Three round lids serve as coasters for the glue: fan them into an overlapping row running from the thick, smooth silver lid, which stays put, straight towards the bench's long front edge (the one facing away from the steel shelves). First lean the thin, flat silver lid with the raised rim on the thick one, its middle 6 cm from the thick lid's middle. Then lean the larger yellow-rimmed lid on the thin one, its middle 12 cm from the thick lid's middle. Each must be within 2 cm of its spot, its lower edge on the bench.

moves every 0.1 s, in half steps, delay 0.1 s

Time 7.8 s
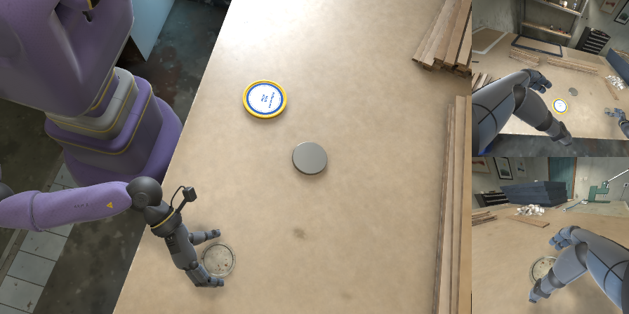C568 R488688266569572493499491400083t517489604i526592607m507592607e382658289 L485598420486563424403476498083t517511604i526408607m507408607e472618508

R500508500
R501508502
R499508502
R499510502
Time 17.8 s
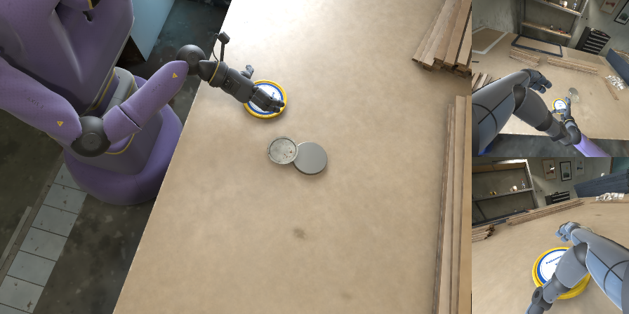C568 R519687371573560534547492412083t517469590i526613592m507613592e417674332 L485598420486563424403476498083t517511604i526408607m507408607e472618508

R497500497
R498502492
R497504490
R497504490
R497506490
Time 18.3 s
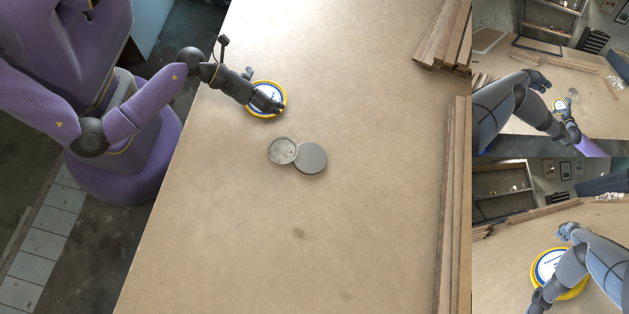C568 R518688370573560534547492412083t517469590i526613592m507613592e416674331 L485598420486563424403476498083t517511604i526408607m507408607e472618508

R498506492e502494493
R498506492501500502500e502494493
R498506492
R498508494
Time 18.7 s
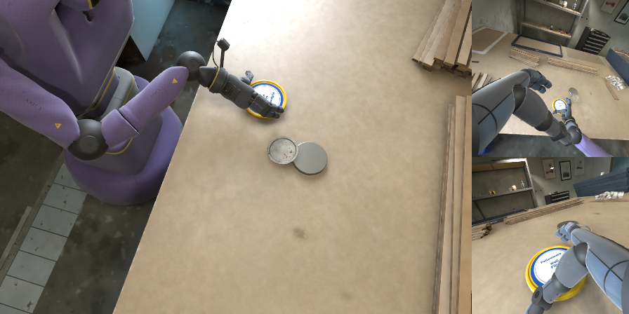C568 R518690368572560534547492412083t517469590i526613592m507613592e415674330 L485598420486563424403476498083t517511604i526408607m507408607e472618508

R497508497
R498508499
R498508499
R498506499
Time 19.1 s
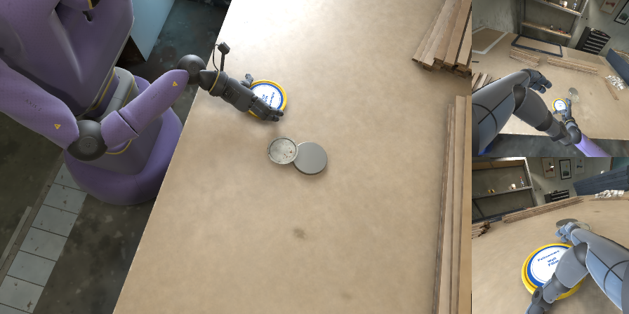C568 R518692367572560534547493412083t518469590i526613592m507613592e415674330 L485598420486563424403476498083t517511604i526408607m507408607e472618508

R498506499500498500500
R498496499500500500500t498500500
R498496499
Rt497500500
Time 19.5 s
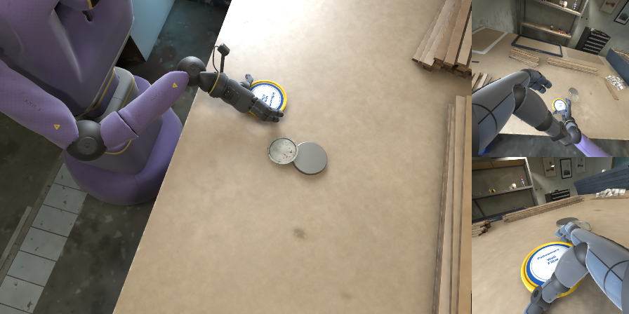C568 R518693367572560534547493412083t518469590i526613592m507613592e415674330 L485598420486563424403476498083t517511604i526408607m507408607e472618508

Rt499500500
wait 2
R498496501
R500492500
R499488498499498498500
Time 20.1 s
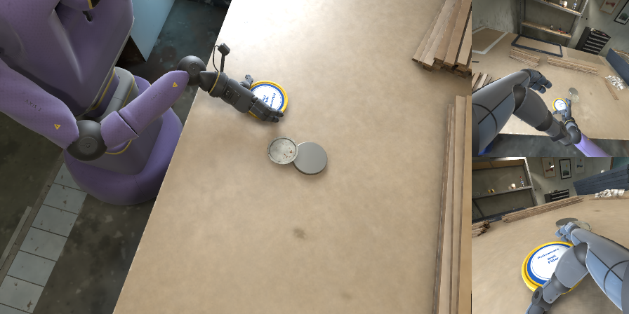C568 R518693367572560534547493412083t517469590i526613592m507613592e415674330 L485598420486563424403476498083t517511604i526408607m507408607e472618508

R499486498
R503488495
R507492494
R507494494
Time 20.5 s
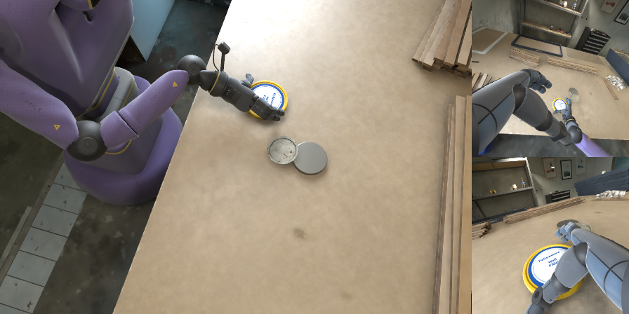C568 R519691367572560534548492413083t517469590i526613592m507613592e415674329 L485598420486563424403476498083t517511604i526408607m507408607e472618508

R505498494
R501504498
R499508498
R498508499
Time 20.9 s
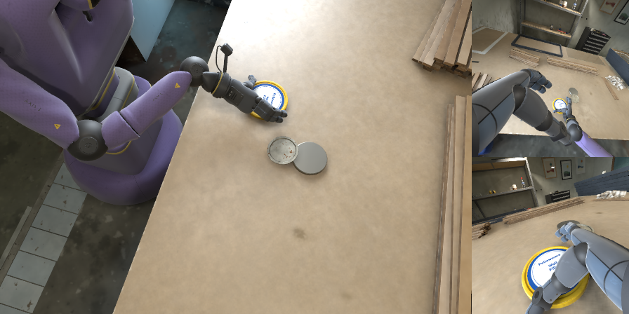C568 R520692366572560534548492413083t517469590i526613592m507613592e415674330 L485598420486563424403476498083t517511604i526408607m507408607e472618508

R498508499
R498508499
R498496501
hold
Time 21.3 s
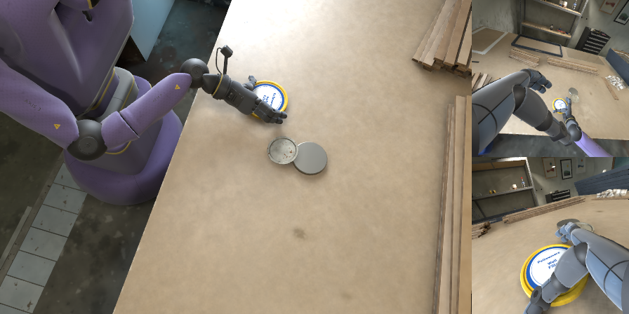C568 R520693366572560535548493413083t519469590i526613592m507613592e415674330 L485598420486563424403476498083t517511604i526408607m507408607e472618508

Rt497501500
hold
Rt497500500
Rt497500500
Rt499505505i500490508m500490508
Rt499511509i500488509m500488509
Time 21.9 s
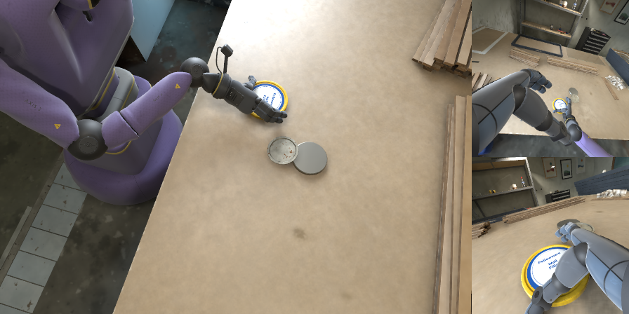C568 R520692366572560534548493413083t517469590i526613592m507613592e415674330 L485598420486563424403476498083t517511604i526408607m507408607e472618508

Ri500488509m500488509
Rt499509507i500488508
R499500498t499508505i500491505m500501498
Rt499501501
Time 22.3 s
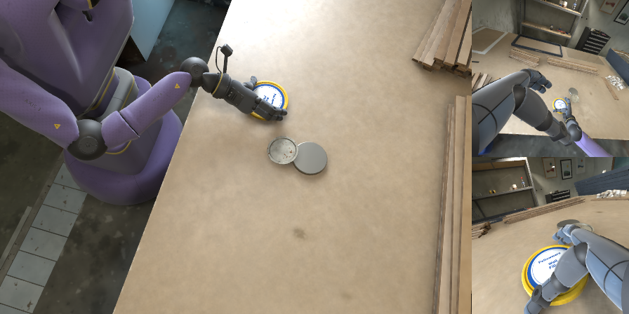C568 R520692366572560534548492413083t519474596i526604601m507604601e415674330 L485598420486563424403476498083t517511604i526408607m507408607e472618508

Rt498496495i500491504m500502497
Ri500492504
Ri500493504
hold
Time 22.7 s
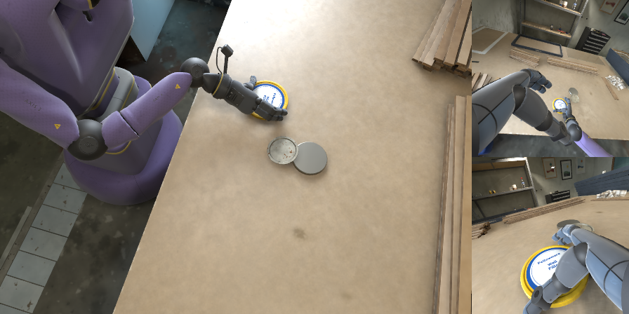C568 R521692366572560534548492413083t519470591i526603600m507603600e415674330 L485598420486563424403476498083t517511604i526408607m507408607e472618508

hold
hold
Rt498502502i500496501m500497501
Rt498505504i500494502m500496501
Rt498507505i500491503m500495502
hold
Rt498507504m500495502
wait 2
R496498493493498496500
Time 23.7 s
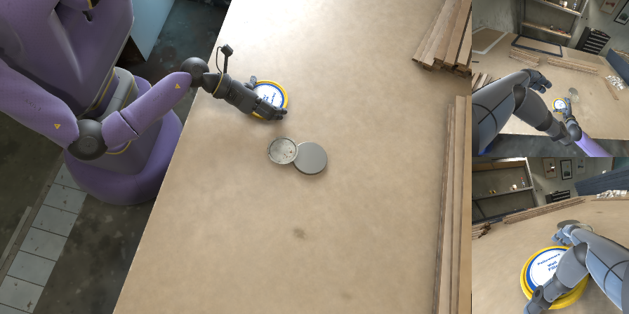C568 R520692366572560534548492413083t519472593i526601601m507601601e415674330 L485598420486563424403476498083t517511604i526408607m507408607e472618508

R493494483485496492500
R491492467482492489500
R491492453482490489500
R489492439485486490500i500493502m500497501
